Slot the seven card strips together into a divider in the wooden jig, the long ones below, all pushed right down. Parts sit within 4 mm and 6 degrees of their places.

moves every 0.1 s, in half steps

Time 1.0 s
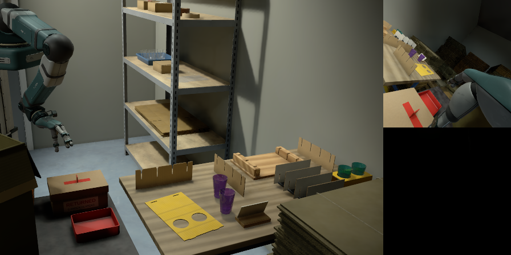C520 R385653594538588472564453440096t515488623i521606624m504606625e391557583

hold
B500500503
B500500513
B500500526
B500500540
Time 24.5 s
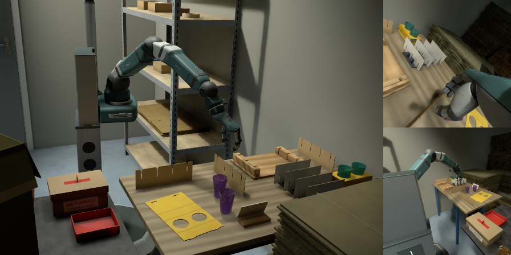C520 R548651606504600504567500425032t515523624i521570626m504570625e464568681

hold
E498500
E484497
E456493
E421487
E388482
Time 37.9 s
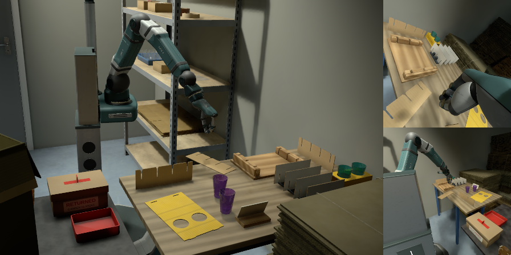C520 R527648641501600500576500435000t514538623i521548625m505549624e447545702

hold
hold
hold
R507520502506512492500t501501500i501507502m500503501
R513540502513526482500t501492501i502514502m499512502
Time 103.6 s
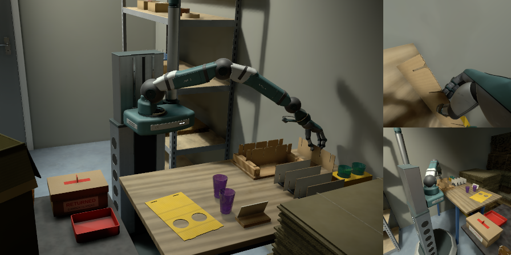C520 R656674668515592463593500538024t514527625i521566625m504566625e542589680

hold
Rt500506500i500495500m500495500
Rt500505500i500495500m500495500
Rt500505500i500495500m500495500
Rt500505500i500495500m500495500
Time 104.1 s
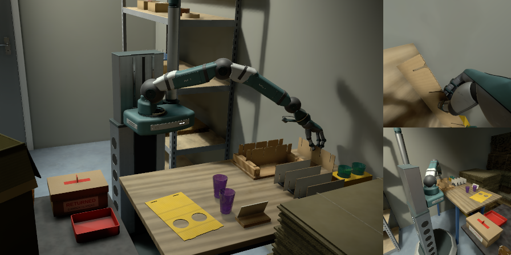C520 R656674668515592463593500538009t515535625i521559626m504559626e542589680

Rt500505500i500494500m500494500
Rt500505500i500494500m500495500
R499496501t500505500i500494500m500494500
R500482500t500503499i500498499m500499499
R500468500t501507497i499496498m500498498
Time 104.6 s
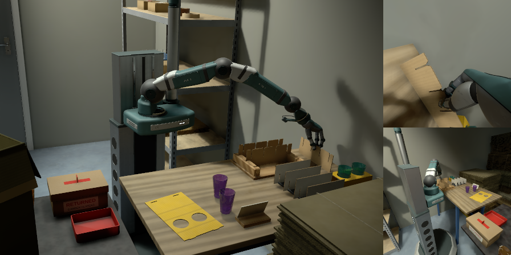C520 R656673668515592463593500538000t515538625i522554627m504553626e542588680

R499464499t501511495i499493496
R497468500t501513495i499496497m501497498
R500480500t502514495i500495497m501495498
Rt501512496i499493497
Rt501511497
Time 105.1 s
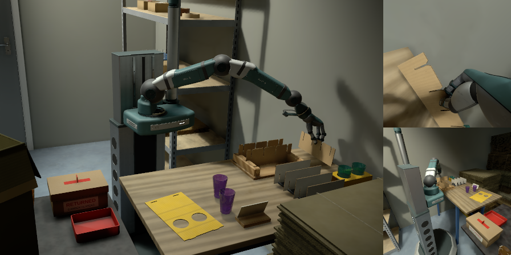C520 R655667668515592463593500538000t515540624i521553625m504554625e540585681

hold
R500496500
R500472500
R500440500
R499410499
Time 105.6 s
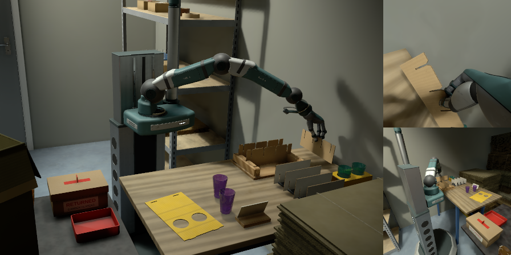C520 R656663668515592463593500538000t515540624i521553626m504553625e539583681

R497396497
R488394487501504501500
R474404472504510502500
R451432447508518500500
R434462428513524502500
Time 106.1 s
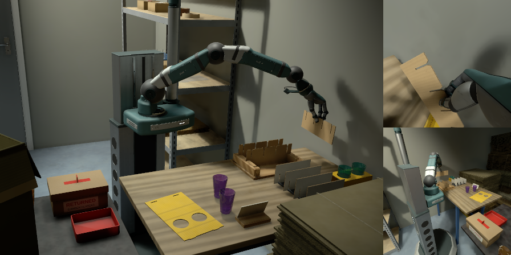C520 R650637662512593465595499532000t515540624i521553626m504553625e531570679

R421486420513528502500
R417496422513530502500
R415504423514532501500
R414508424514532501500
R411514427514532501500
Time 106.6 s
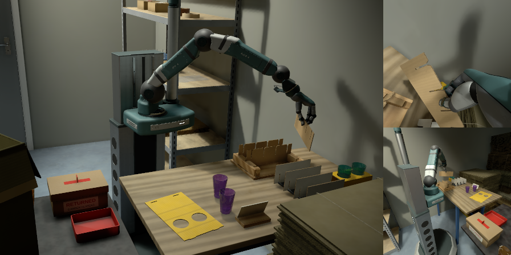C520 R631636645505596474600497508000t515540624i521553626m504553625e518556673

R408516430514532501500
R405516432514534498500
R404516434514536498500
R402516438514536495500
R399516441514536495500
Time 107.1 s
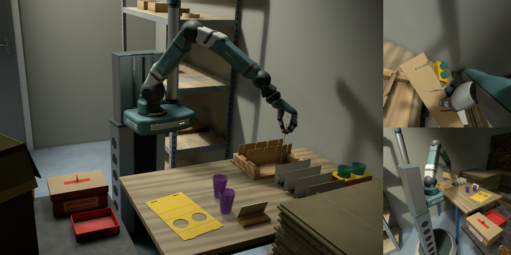C520 R605641628501599487596496474000t515540624i521553626m504553625e504547670

R397516445513536493500
R396516446513538493500
R394518450514538492500
R391520453513540491500
R388520459512540489500
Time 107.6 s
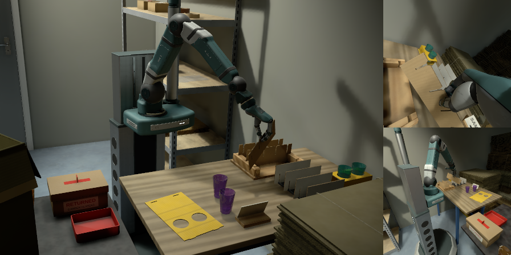C520 R581645617505600497584494446000t515540624i521553626m504553625e491541669

R387520463510540488500
R387520469510540488500
R385522473512542486500
R389526477509542486500
R397534483506538486500
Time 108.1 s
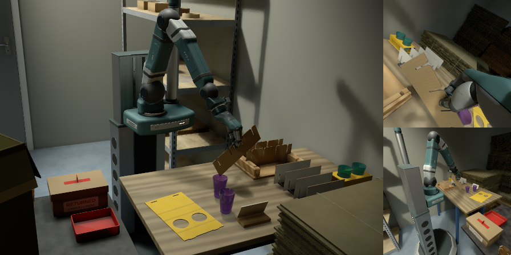C520 R551651610520598503554492416000t515540624i521553626m504553625e480538671

R430540489505524490500
R465540494502512496500
R487528495
hold
hold
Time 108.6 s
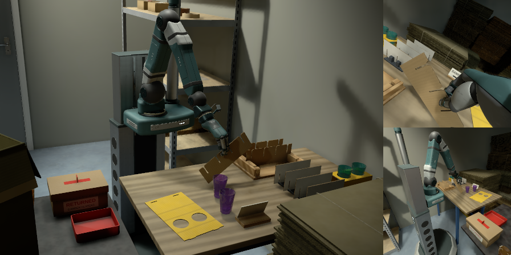C520 R542659608524597503544491410000t515540624i521553626m504553625e480538668

hold
R505506493501504499500i500492497m500496499
R508512488503508494500t500510497i500493498m500497499
R513516488506514486500t500509497
R519516491509522478500
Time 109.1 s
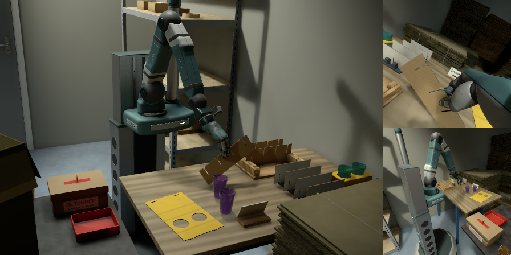C520 R543661607529596503538492408000t515540625i521554626m504553626e482540666

R523518492510526469500t500508497
R526522490510528464500
R527526488509528462500i499494498
R526528487507526461500
R525532485505524458500
